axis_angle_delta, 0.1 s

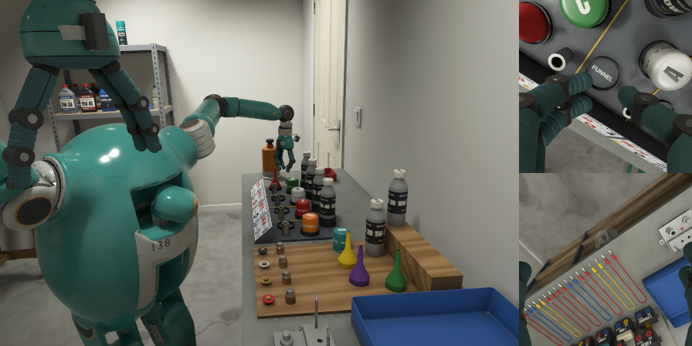R 388 -327 492, 0 0 -100, 0 100 0, 126, tips 0 -75 146, 12 74 147, -12 74 147. L 74 751 152, -5 3 -100, 92 -39 -5, 22, tips 0 20 146, 12 -19 146, -12 -19 147. Base. Camera 724 -546 572, -49 82 -29, 86 50 -4

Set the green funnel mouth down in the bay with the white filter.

right position: 0.0 0.0 0.0
left position: 3.9 -4.1 -0.1; rotation: -0.14 -0.07 -0.99 3.5; gripper: 2.2; thumb: 0.0 0.1 0.0; index: 0.0 0.0 0.0; middle: 0.0 0.0 0.0
base: 0.0 0.0 0.0
